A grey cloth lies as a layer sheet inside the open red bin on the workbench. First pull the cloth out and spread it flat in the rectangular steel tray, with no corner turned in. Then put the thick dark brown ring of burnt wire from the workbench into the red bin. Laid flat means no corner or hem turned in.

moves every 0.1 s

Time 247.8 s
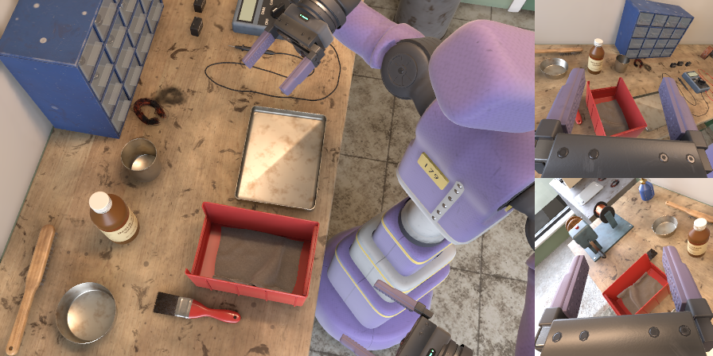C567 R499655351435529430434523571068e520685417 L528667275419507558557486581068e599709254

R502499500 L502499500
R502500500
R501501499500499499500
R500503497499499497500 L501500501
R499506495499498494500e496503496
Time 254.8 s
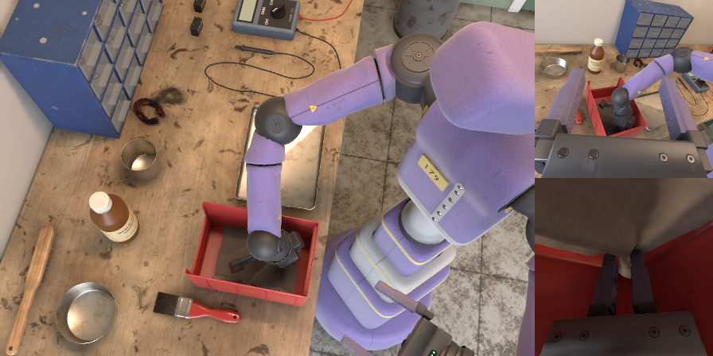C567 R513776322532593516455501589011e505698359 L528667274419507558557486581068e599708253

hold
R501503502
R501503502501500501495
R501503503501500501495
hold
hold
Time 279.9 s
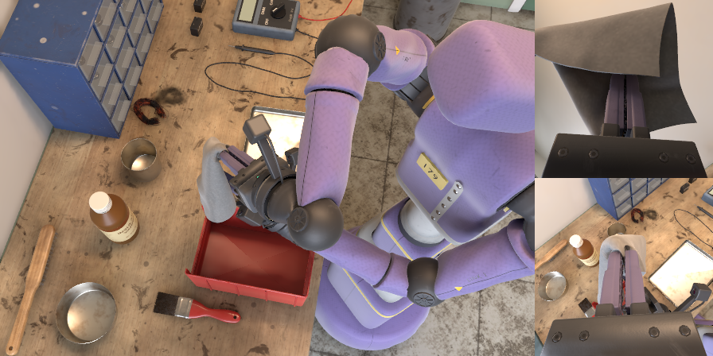C567 R486666328442545567575500566003e527636350 L480691331423443529449582527001e568725296

L506502499
L510505497
L513507496
L515509495
L514508495
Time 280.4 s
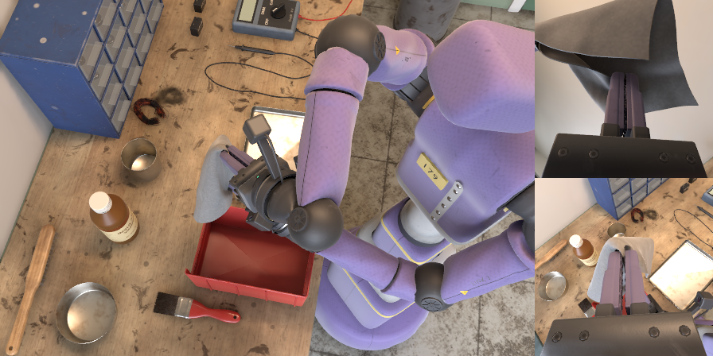C567 R486666328442545567575500566003e527636350 L484694329423443529449582527001e572728294

L511505497
L506503498
L503501499
hold
R502499501
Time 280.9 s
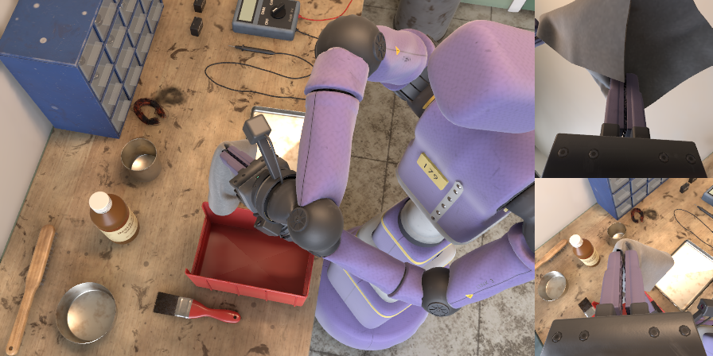C567 R486666328442545567575500566003e527636350 L487696328423443529449582527001e575729293

hold
hold
hold
hold
hold
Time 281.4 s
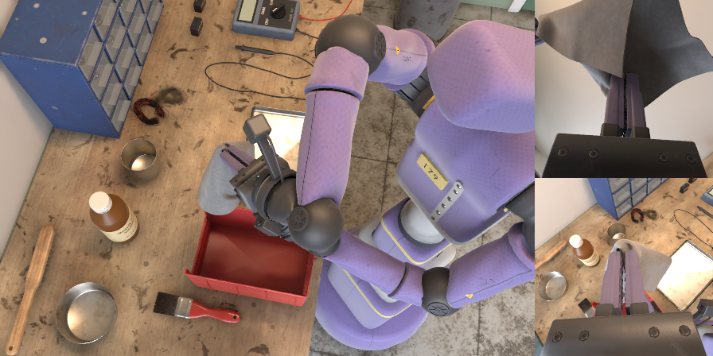C567 R486666328442545567575500566003e527636350 L487696328423443529449582527001e575729293

hold
hold
hold
hold
hold
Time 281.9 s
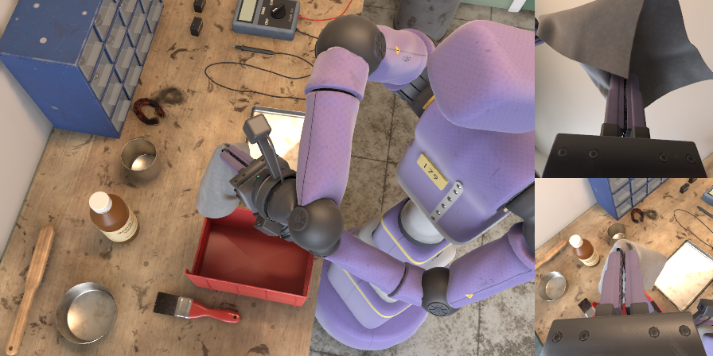C567 R486666328442545567575500566003e527636350 L487696328423443529449582527001e575729293

hold
hold
hold
hold
hold
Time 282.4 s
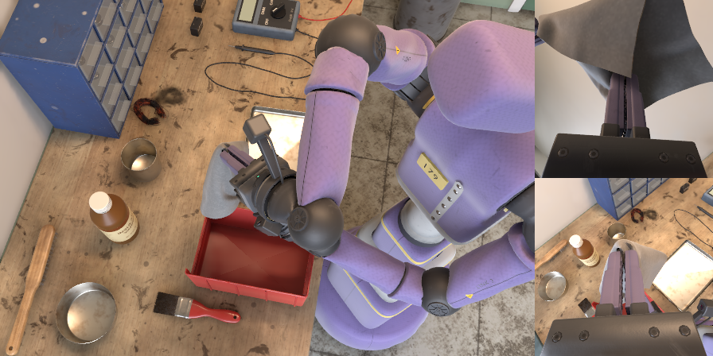C567 R486666328442545567575500566003e527636350 L487696328423443529449582527001e575729293

hold
hold
hold
hold
hold
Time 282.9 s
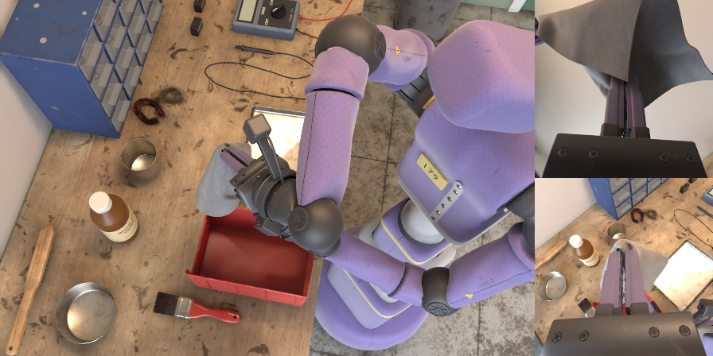C567 R486666328442545567575500566003e527636350 L487696328423443529449582527001e575729293

hold
hold
hold
hold
hold
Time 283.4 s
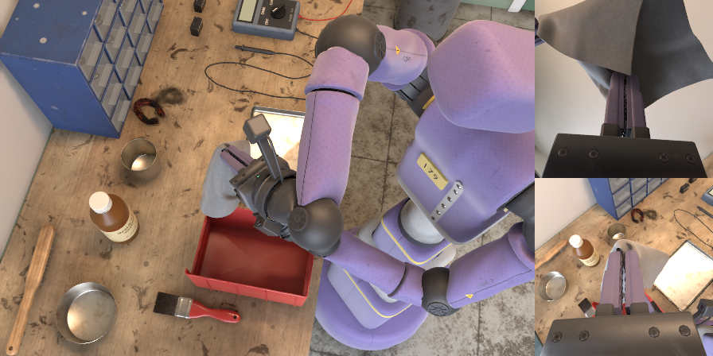C567 R486666328442545567575500566003e527636350 L487696328423443529449582527001e575729293

hold
hold
hold
hold
hold
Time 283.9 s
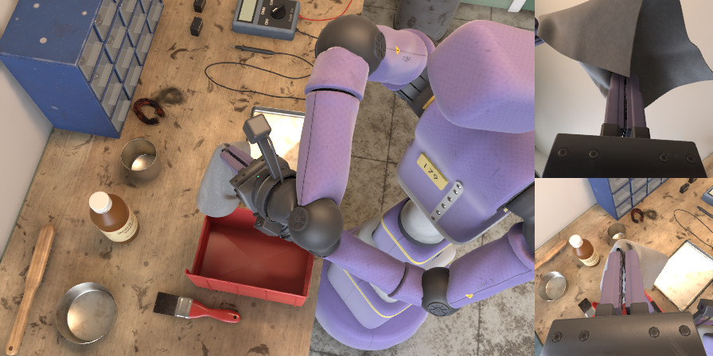C567 R486666328442545567575500566003e527636350 L487696328423443529449582527001e575729293

hold
hold
R503500505499497499500 L502499503501502498500
R503501511499494498500 L503500505502504496500
R505503520498490497500e500490527 L504500508504507494500
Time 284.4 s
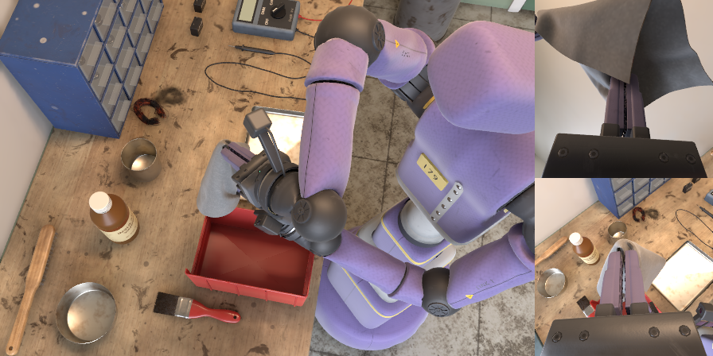C567 R486667330439547564572499569003e526634354 L487696329422445530452583529001e575730293

R506504526497487496500 L504499511505509491500
R507504529496485496500 L504499513505511490500
R507505530496484495500 L504500513506511489500
R506507529496484493500 L504501512506511489500
R506508528496484492500e488519552 L505501512505510489500
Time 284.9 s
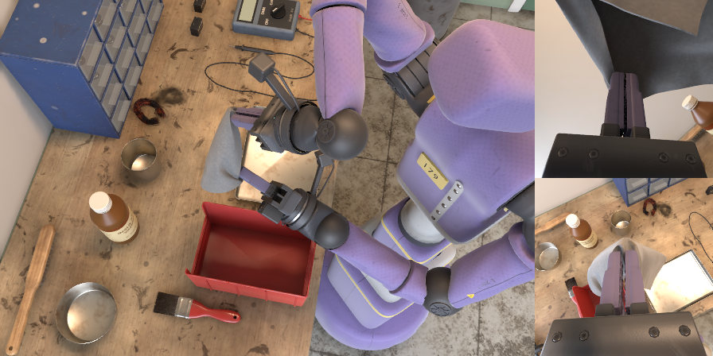C567 R489670346428557541549500587003e526631381 L488697336420456541476586546001e576730292

R507509526497485492500e484529550 L505502512505509489500
R507511526497485491500e486536547 L504502512505509489500
R506511525497485490500e488542543 L504502511505509489500
R506512524498486490500e491546538 L505502511505509489500
R507514523499486490500e496546532 L505503511504508490500
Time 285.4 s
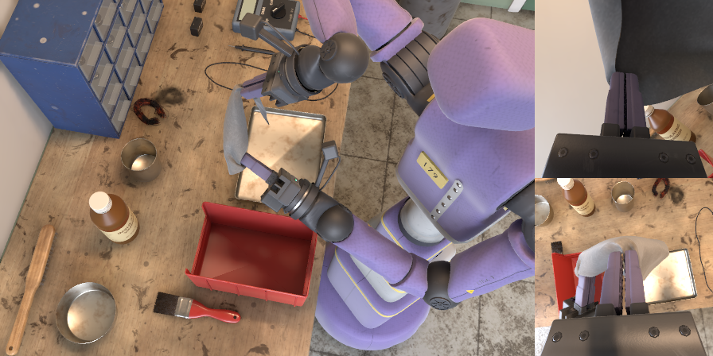C567 R491676360431571515521500598003e520652407 L489699342420469551504583556001e576731296

R506515522499486489500e501545528 L505504510504507490500e500502513
R506516522500487489500e505543524 L505504511504507489500e500503515
R506517521500487489500 L504504511504507489500
R506517520500486488500 L504504510504506489500
R506518519501486488500 L504505510504506489500
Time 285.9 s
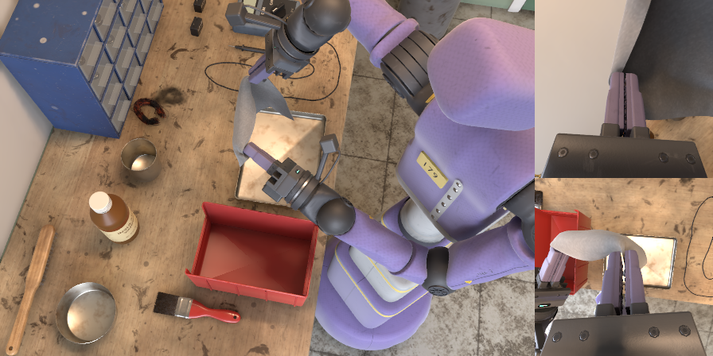C567 R494685372446584497494499600003e523675420 L491701349422482560528575560000e577732302

R507519517502487489500e513526512 L504506510503506489500
R506520516503487489500e515520510 L504506510503506490500
R506520516503487488500e515516508 L505507510503505490500e495498502
R506520515503487488500e513513507 L505507510502505489500e494497499
R506521515504487488500e513509506 L504507509502505489500e494496500
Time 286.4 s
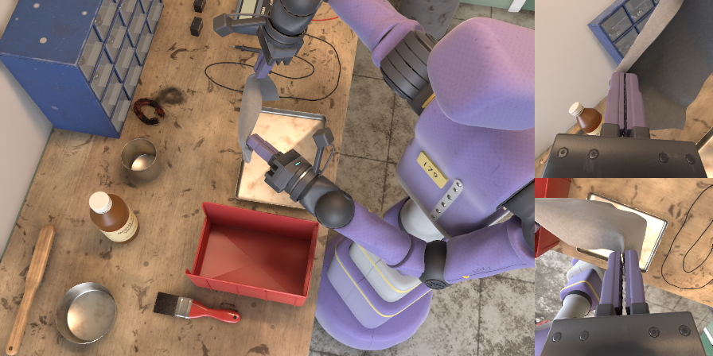C567 R496697382468594490468500595003e531686425 L492706355426494567549563560000e575732304

R506521514505487489500e511506505 L504507509503505490500
R506521513506487489500e509501504 L504508510502504490500e494497501
R505522512507488489500e507497504 L504510509502504489500e493496497
R505523511507488489500e504495503 L504510508502504489500e494496499
R505523510507488489500e501494501 L504510509501503490500
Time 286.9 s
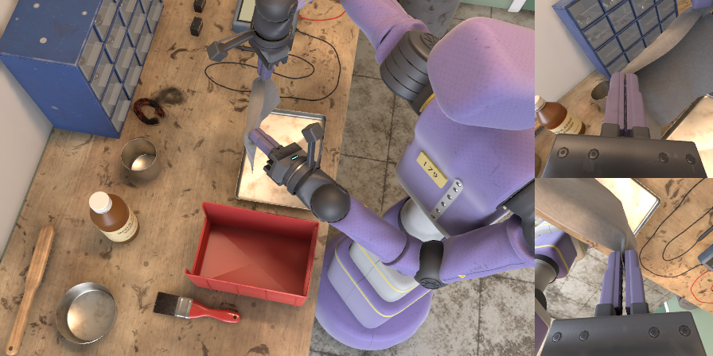C567 R498710389491600495446499584003e536687428 L493711360432505573566549558000e573730304

R504522510507488490500e500493501 L504509509501503491500
R504520509507489492500e499493500 L504508508501503491500e494495500
R504514506505492494500e498494500 L504506505501502493500e494494496
R503508504503495496500e498495499 L503504503501502496500e495496496
R502504502502497498500 L503501501500501498500e495497498
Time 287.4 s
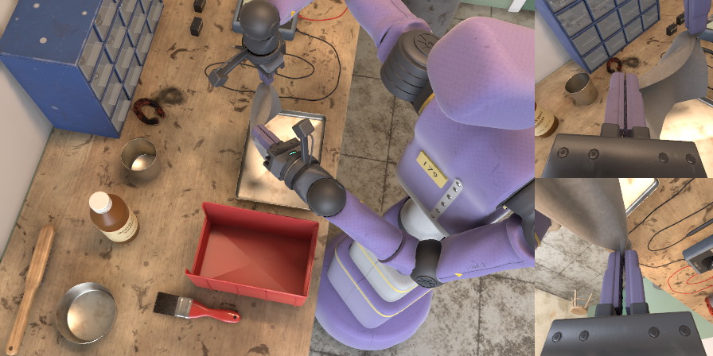C567 R499720393506600506432500573003e536684428 L494715364437513576575537555001e571729304

hold
L502499500
hold
hold
hold
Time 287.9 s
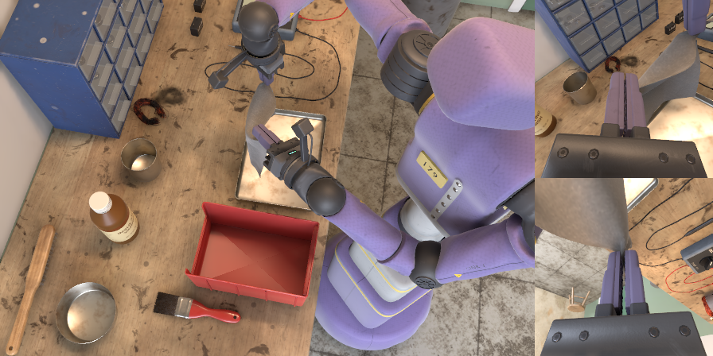C567 R499720393507600506431500572003e536684428 L494715364437514576575537555001e571729303

R502498499
R502498498
hold
hold
hold
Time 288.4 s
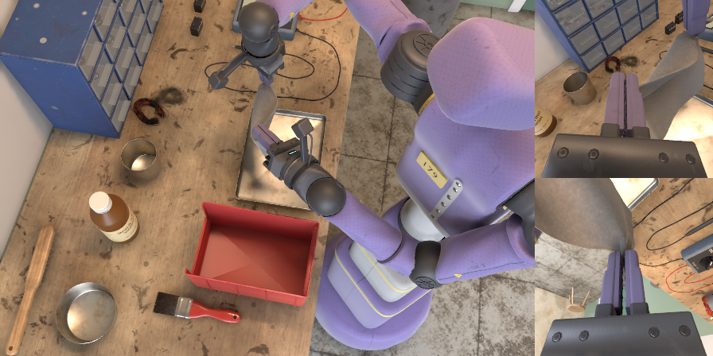C567 R499720393506600506431500572003e536684428 L494715364437514576575537555001e571729303

hold
hold
hold
hold
hold
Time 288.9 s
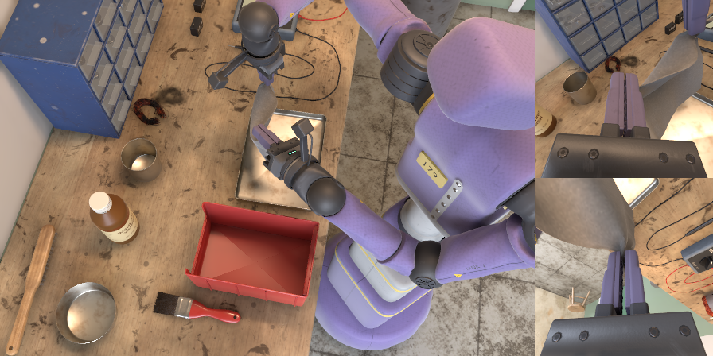C567 R499720393506600506431500572003e536684428 L494715364437514576575537555001e571729303

hold
hold
hold
hold
hold
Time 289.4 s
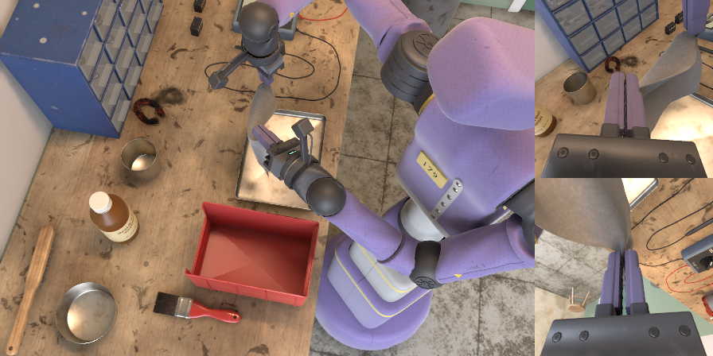C567 R499720393506600506431500572003e536684428 L494715364437514576575537555001e571729303

hold
hold
hold
hold
hold
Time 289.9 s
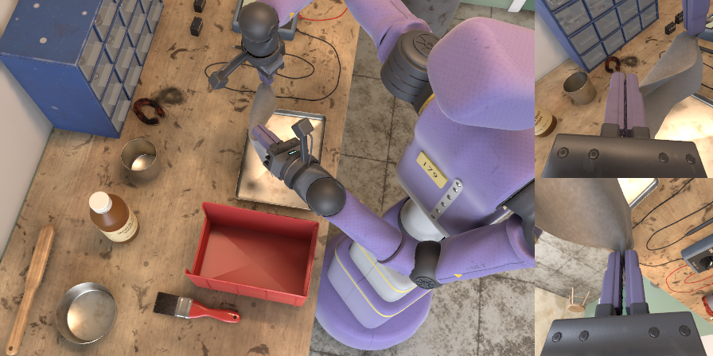C567 R499720393506600506431500572003e536684428 L494715364437514576575537555001e571729303

hold
hold
hold
hold
hold
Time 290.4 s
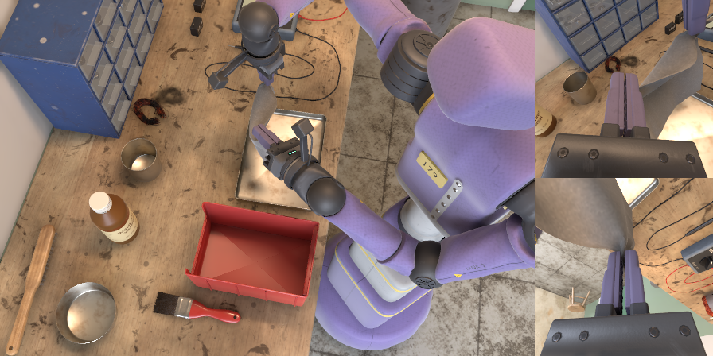C567 R499720393506600506431500572003e536684428 L494715364437514576575537555001e571729303

hold
hold
hold
hold
hold
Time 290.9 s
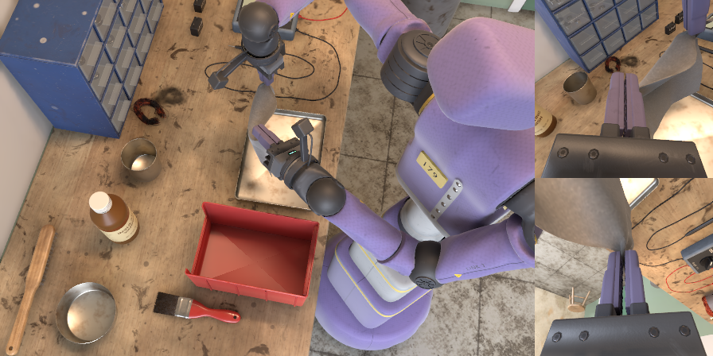C567 R499720393506600506431500572003e536684428 L494715364437514576575537555001e571729303

hold
hold
hold
hold
hold
hold
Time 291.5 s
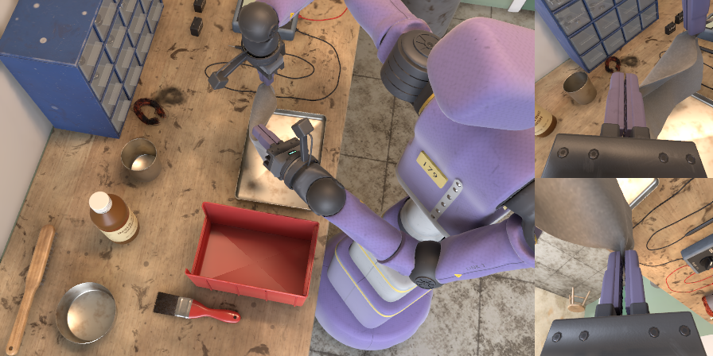C567 R499720393506600506431500572003e536684428 L494715364437514576575537555001e571729303

R497501500500499500500 L497500499
R491503501 L491502499500498500500
R483505501500497500500 L483505499500497499500
R477507502500496499500 L477507499499496499500e482485500
R475510503501497500500 L474509498499495500500e479481496
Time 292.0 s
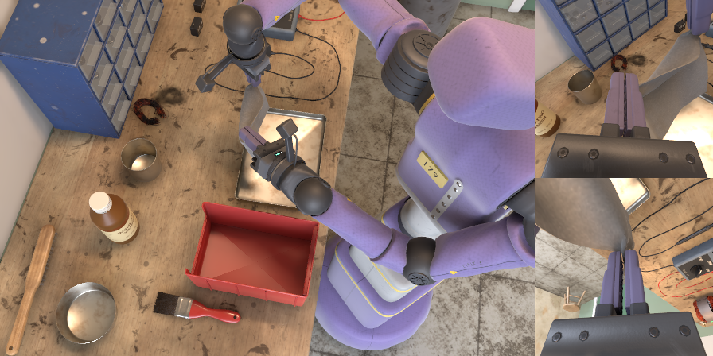C567 R491723394508599507428501570003e531682425 L486718364434515574573537557001e566725304

R475512502501497501500 L474512498499494499500e481480501
R478513502 L477513499499495499500e483481506
R481513503 L482513500499495500500e484482508
R486510502 L487510500500496500500e488485508
R492506500 L493506499500497500500e491488507
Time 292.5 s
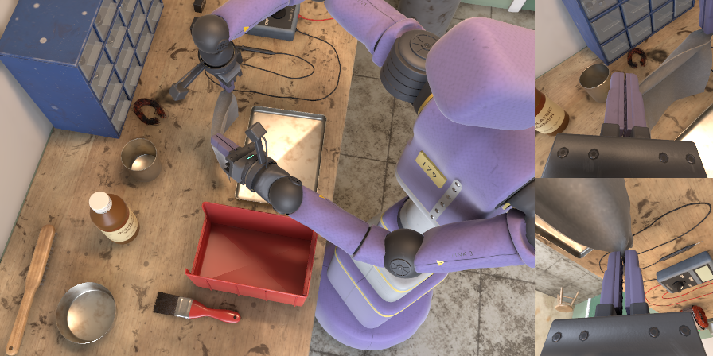C567 R479730395507599508426500568003e524681421 L473725364428516568568537563001e558716306

R498502500 L498502498e495493505
R501500500500500500500
hold
R502499499
hold
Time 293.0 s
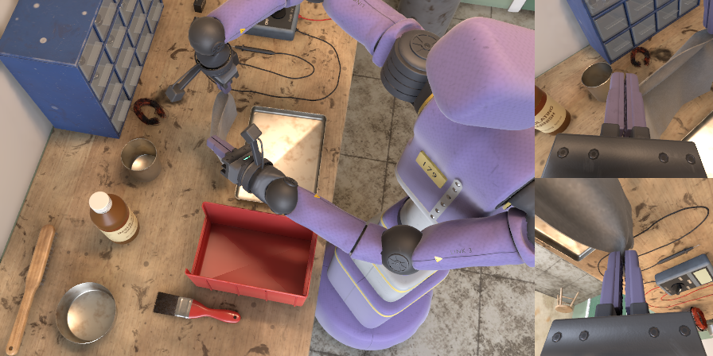C567 R477731395507599507426500568003e523681420 L472726364427517567567537564001e557715306

hold
hold
hold
hold
hold
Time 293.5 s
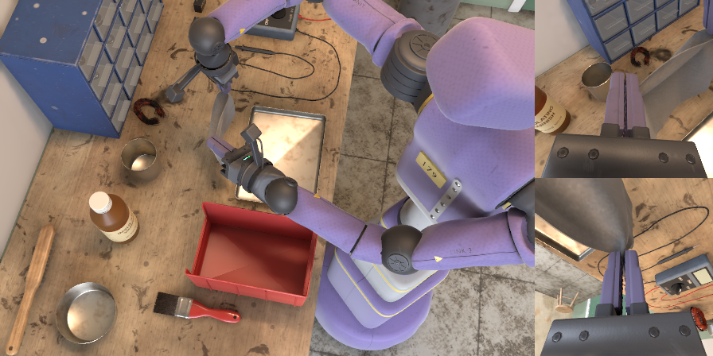C567 R477731395507599507426500568003e523681420 L472726364427517567567537564001e557715306

hold
hold
hold
hold
hold
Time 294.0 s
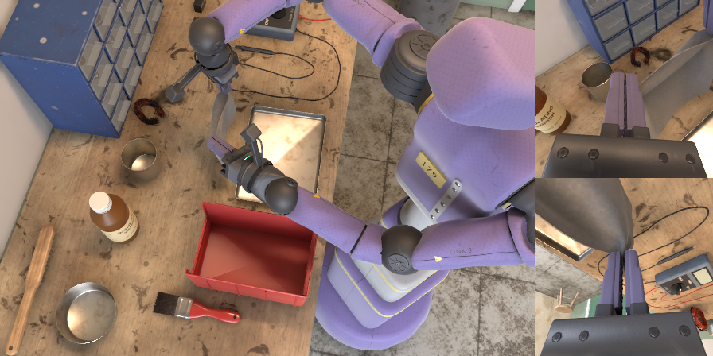C567 R477731395507599507426500568003e523681420 L472726364427517567567537564001e557715306

hold
hold
hold
hold
R503503499501499500500 L505502500499500499500
R505508499501498499500 L507507500498500498500
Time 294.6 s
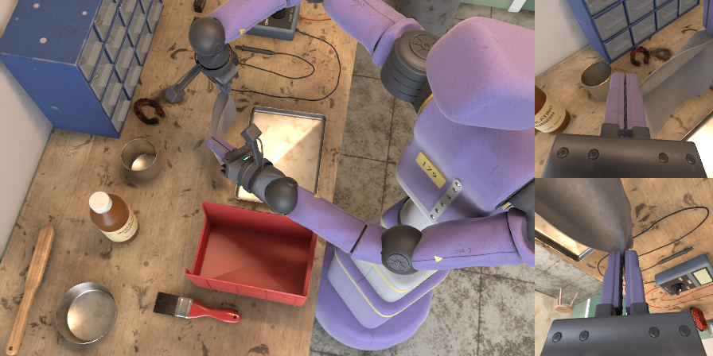C567 R478732395507599508426500567003e523681420 L472727364428518567568537564001e557715306

R510512498501498499500 L512511498497501498500
R515514497502498499500 L518513497495502497500
R522513497 L525512497493503497500
R527511496500499500500 L530509496492504497500
R530509495 L532508496492504496500
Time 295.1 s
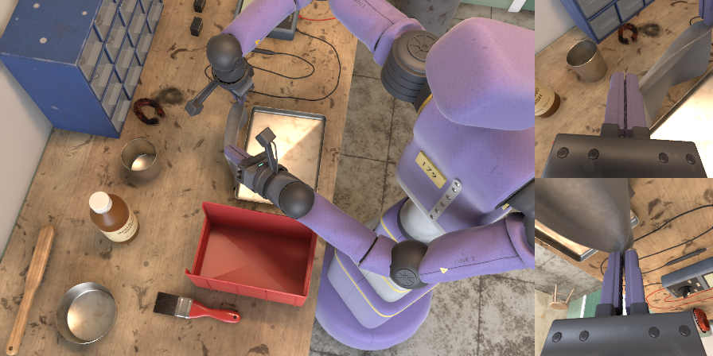C567 R486739394508599510424500565003e526682423 L481734362432528567572539557001e562721301

R531509495 L532508496492504496500
R530511495 L531510496491505496500
R528513496 L530513495490504495500
R527514495 L529514495490504495500
R528515495 L528515496490504496500
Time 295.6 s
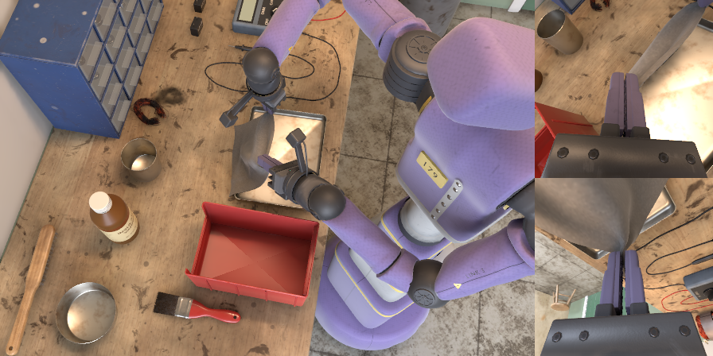C567 R502746391508599510424500565003e533682427 L497741360439545565579542545001e570727294

R526515496e505503501 L527516496490503496500
R523516496e503504501 L526518496491503496500
R520517497 L525519496492504496500
R517518497 L524520496492504497500
R516518497 L522521496493503497500
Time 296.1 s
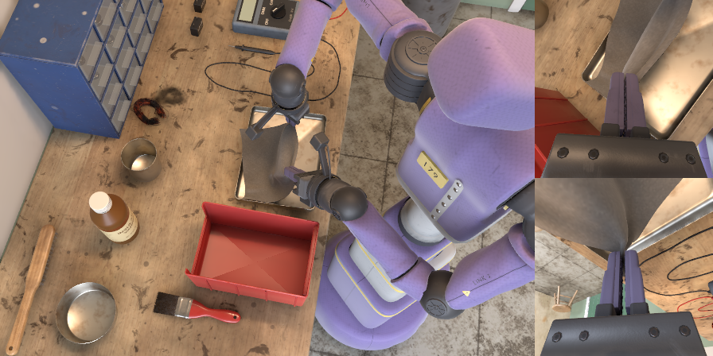C567 R513756389509599510424500565003e534683427 L511751358446560559584543533001e576730290

R516517497 L521520496493503497500
R514517497 L519520497493504498500
R513517498 L517521497495503499500
R511516498 L515521497495503500500
R510515498 L513518497496503500500
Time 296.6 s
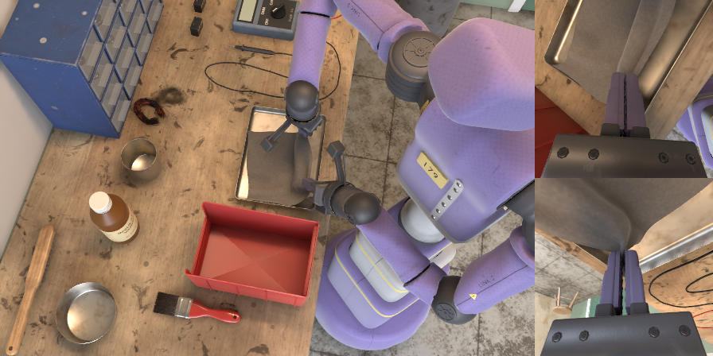C567 R520766388509599510424500565003e529684424 L520763356451567555587544523001e582732289

R508511498 L510514498497502499500
R505507499 L507508499
R503503500 L504503499499500500500
L502501499499500500500
hold
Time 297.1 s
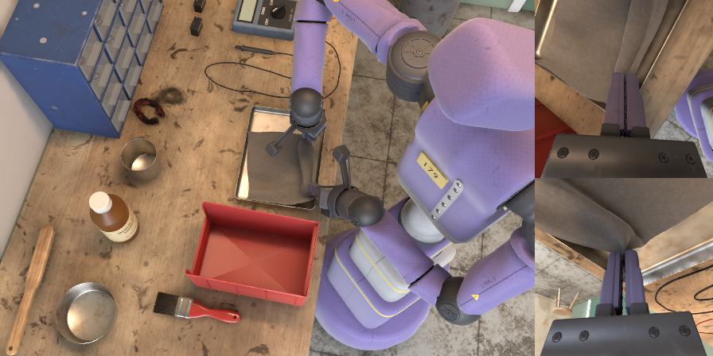C567 R522770387509599510424500565003e526685422 L523767356453570554588544520001e583733289

hold
hold
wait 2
L501498499
hold
hold
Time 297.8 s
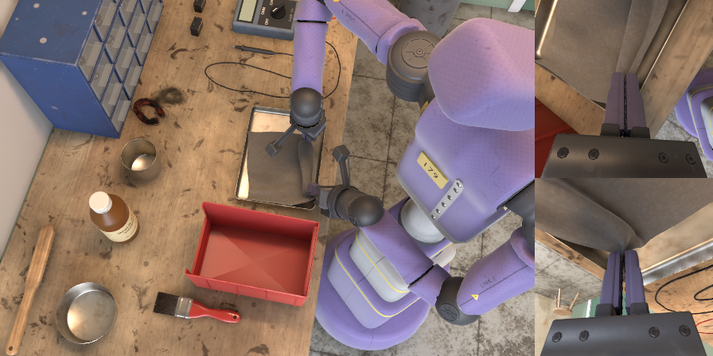C567 R522770387509599510424500565003e526685422 L523767356453570554588544520001e583733289

hold
R503500500 L503500499500501501500
R505500499 L505500499500502502500
R507500499 L508501498500504502500
R508501499501500500500 L510502498499505502500
R509501499 L510501498499505503500
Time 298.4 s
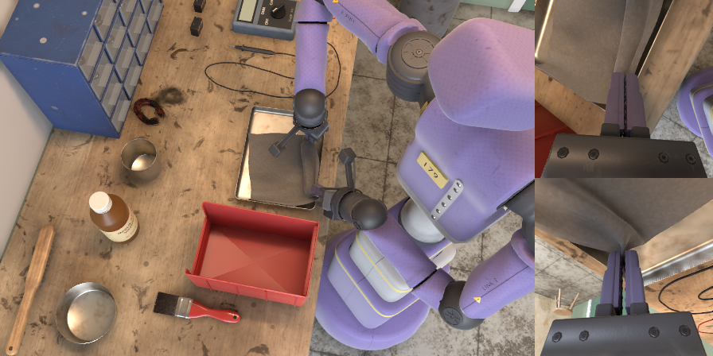C567 R524770387509599510424500565003e526685422 L525768355454569556587546515001e584733286

R509500499 L510501498500505503500
R508500499 L508501499500504502500
R506500500 L506500499500503502500
R503500500
hold
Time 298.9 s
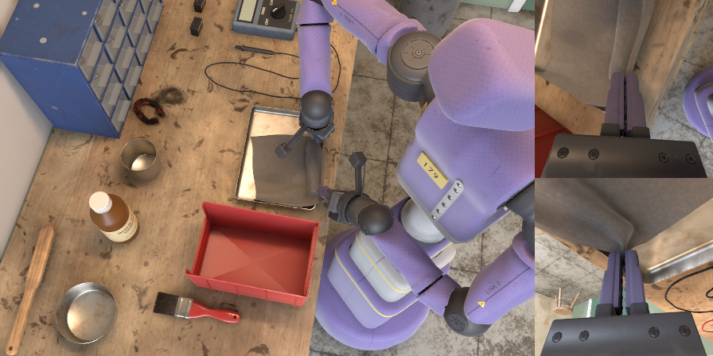C567 R527771387509599511424500565003e526685422 L528768355455567559586550510001e586732284

hold
R503499500500502500500 L502500500499501500500
R505499501500505500500 L502500501
R507499503501509500500 L502499503500502500500
R508500504501512501505 L503499504500502500510
